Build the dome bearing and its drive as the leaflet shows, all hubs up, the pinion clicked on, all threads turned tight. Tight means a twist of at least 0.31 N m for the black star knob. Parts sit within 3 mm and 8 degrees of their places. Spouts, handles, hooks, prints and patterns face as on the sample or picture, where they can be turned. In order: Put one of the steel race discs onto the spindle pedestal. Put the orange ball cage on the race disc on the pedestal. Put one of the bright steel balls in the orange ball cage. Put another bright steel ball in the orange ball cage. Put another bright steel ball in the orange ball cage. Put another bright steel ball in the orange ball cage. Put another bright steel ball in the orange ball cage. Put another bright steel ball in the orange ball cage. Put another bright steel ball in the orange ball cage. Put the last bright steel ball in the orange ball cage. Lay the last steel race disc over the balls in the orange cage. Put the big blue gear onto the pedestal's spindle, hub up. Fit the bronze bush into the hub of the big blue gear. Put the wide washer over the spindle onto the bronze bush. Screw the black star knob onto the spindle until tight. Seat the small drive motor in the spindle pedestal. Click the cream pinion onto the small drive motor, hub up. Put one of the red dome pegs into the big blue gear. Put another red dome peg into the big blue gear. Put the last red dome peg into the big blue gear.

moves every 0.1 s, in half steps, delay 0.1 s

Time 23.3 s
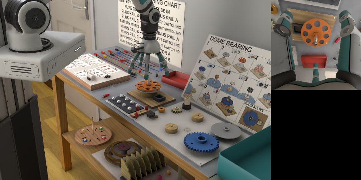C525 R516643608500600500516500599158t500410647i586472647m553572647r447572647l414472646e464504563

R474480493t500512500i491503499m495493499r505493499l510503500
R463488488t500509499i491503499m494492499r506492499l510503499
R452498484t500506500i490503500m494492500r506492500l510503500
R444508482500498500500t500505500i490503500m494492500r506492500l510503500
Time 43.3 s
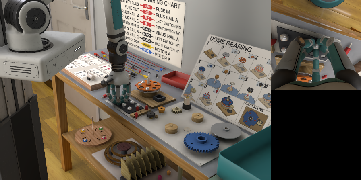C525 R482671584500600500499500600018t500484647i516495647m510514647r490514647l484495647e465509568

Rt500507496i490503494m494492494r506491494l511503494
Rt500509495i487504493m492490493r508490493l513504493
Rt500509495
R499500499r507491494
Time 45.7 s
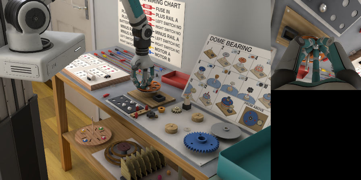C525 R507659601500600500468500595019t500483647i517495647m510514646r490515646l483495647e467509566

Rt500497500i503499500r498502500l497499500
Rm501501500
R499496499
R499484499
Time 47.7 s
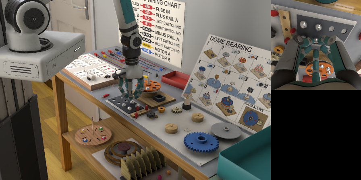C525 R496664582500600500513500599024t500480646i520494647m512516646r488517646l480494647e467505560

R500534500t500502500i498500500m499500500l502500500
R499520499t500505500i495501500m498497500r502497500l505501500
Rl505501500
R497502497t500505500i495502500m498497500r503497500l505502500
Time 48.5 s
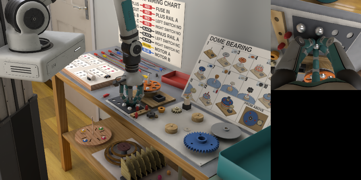C525 R497671582500600500513500599018t500484647i516495647m510514647r490514647l485495647e471511563

Rt500509496i487504493m493490494r507491494l512504493
R499500499m493490494
R499488499
R500472500500502500500r506491494
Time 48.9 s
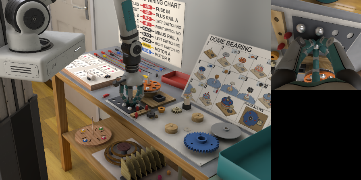C525 R496671582500600500513500599016t500485646i515495646m510513646r491513646l485496646e471511563

R504452504500510500500
R513438509500518500500
R531430522500524500500
R549428533500528500500
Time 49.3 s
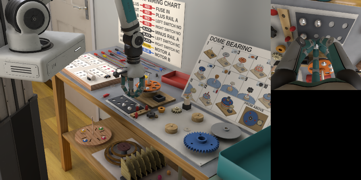C525 R499660584500600500522500597016t500485646i515495646m510513646r490513646l485495646e467505560

R559432539500530500500
R563438543500530500500
R566450546500530500500
R566468546500530500500
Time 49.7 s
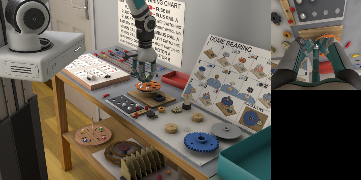C525 R513646593500600500544500590016t500485646i515495646m510513646r490513646l485495646e464500558

R547514531500524500500
R524556516501516499500
R509564505501508499500
R500548500
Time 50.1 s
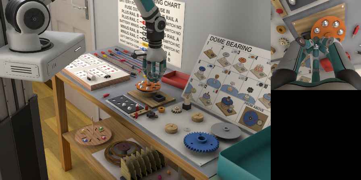C525 R522652599500600500558501582016t500485646i515495646m510513646r490513646l485495646e469508561

R497530497
R497518497t500506496i491503495m495492495r505493495l509502495
R499508499t500502499i497501499m498497499r502498499l503501499
R497504500t500499500i501500500m500501500r500501500l499500500
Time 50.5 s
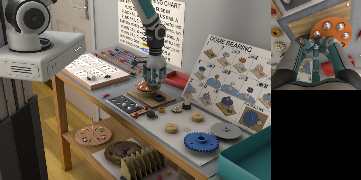C525 R522658599500600500558500582016t500485646i515495646m510513646r490513646l485495646e472513563

hold
R497498497t500499500m500501500r499500500
Ri501500500m501501500r499500500l499500500
Rt500497500i503499500m502502500r498502500l497499500
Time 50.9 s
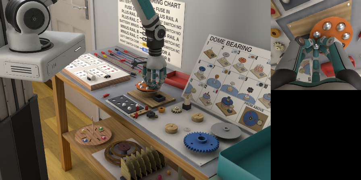C525 R522659599500600500558500582020t500483647i517495647m510515647r489515646l484495647e473514563

Rm502502499
Rt500497500m501501500r499502500
R497496500
R497484500
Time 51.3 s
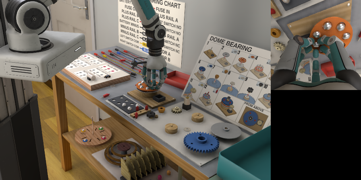C525 R522659599500600500558500582025t500480647i519494647m512517646r488516646l481494647e473514563

R499466499
R497446497500502500500
R493434493500504500500
R471438479500516500500
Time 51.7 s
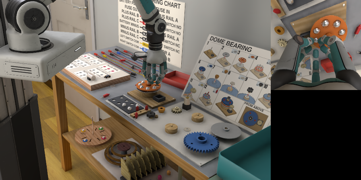C525 R522650599500600500559500581025t500480647i520494647m512517647r488517646l481494647e470509562

R447454463500530500500
R428488452500536500500
R420520445500538500500
R419538444500538500500
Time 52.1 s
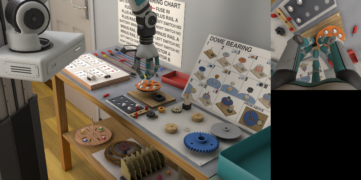C525 R510644591500600500575500566025t500480647i520494647m512517647r488517646l481494647e463498556

R420542445500536500500
R422544446500534500500
R429546450500532500500
R451544464499526501500
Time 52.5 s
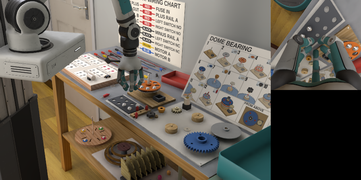C525 R493654579501600500590499543025t500480647i520494647m512517647r488517646l481494647e461497556

R473538482499518501500
R490522493500510500500
hold
hold
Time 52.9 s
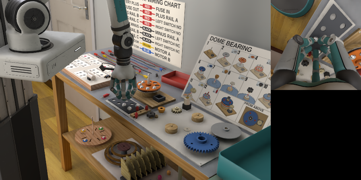C525 R488661576500600499595500532025t500480647i520494647m512517647r488517646l481494647e464500558

hold
R499522499
R499546499
R497548497
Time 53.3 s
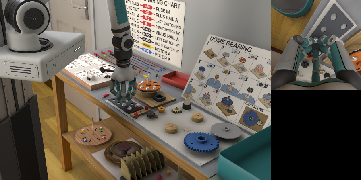C525 R488664576500600499595500532025t500480647i520494647m512517647r488517646l481494647e465502559

R500534497t500502500i498500500m499499500r501499500l502500500
R499518499t500505500i495501500m497496500r503496500l505501500
R499506499t500505500i495501500l505502500
R499502499t500505500i495502500m497496500r503496500l505502500
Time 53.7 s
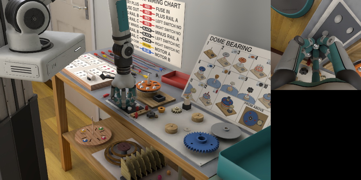C525 R488671576500600499595500532020t500483647i517494647m511515647r489515647l483495647e469509562

Rt500501499i499500499m499499499r501499499l502501499
Rt500504498i494502497m497495497r503495497l506502497
Rt500507496i490503494m494491494r506492494l510503494
Rt500509495i487504493m492489493r507490493l513504493
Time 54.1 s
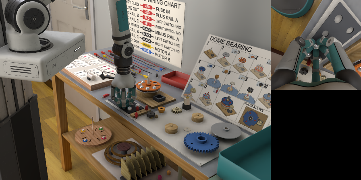C525 R488671575500600499595500532017t500484647i516495647m510514647r490514646l485495647e469509562

hold
R499498499
R499488499r507491494
R500472500
R510452509500498500500
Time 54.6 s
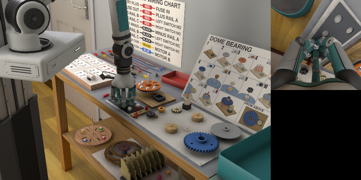C525 R488670576500600499595500532016t500485646i515495646m509513646r491513646l485495647e469508562

R525438520500496500500
R545434537500494500500
R562436550500494500500
R570438557500494500500
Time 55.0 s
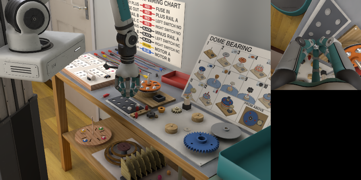C525 R494658580500600500594500535016t500485646i515495646m509513646r491513646l485495647e464501558

R573438557500494500500
R573440557500492500500
R571444558500492500500
R573462560501494499500
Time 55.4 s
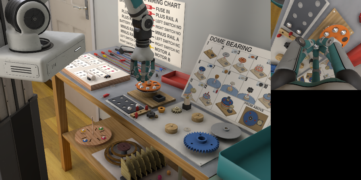C525 R510645593500600499592500539016t500485646i515495646m509513646r491513646l485495647e462499558

R571486558501494499500
R550536540500494500500
R527576521500494500500
R509578505
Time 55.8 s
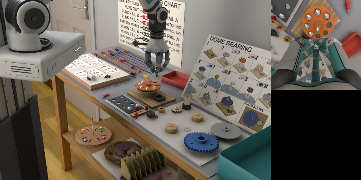C525 R525643605500600499590501544016t500485646i515495646m509513646r491513646l486495647e468507562

R500556500501498499500
R496534496501498499500
R496518499t500506497i491503495m494492495r505493496l509503495
R497508497t500502499i497501499m498497499r502498499l503501499
